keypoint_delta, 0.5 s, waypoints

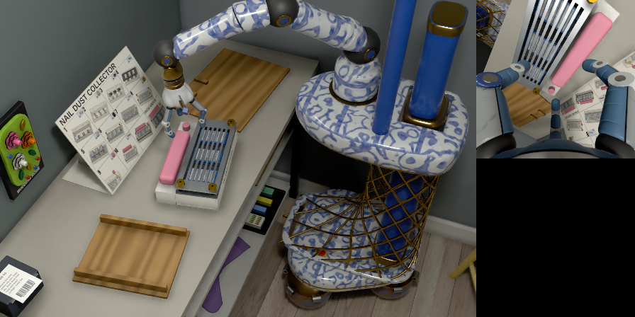R -174 1263 1412, 12 99 -1, -97 12 19, 92, tips 0 -53 147, 48 27 146, -47 28 147. Base. Camera 1462, -1 71 71, 100 1 0

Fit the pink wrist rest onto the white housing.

done
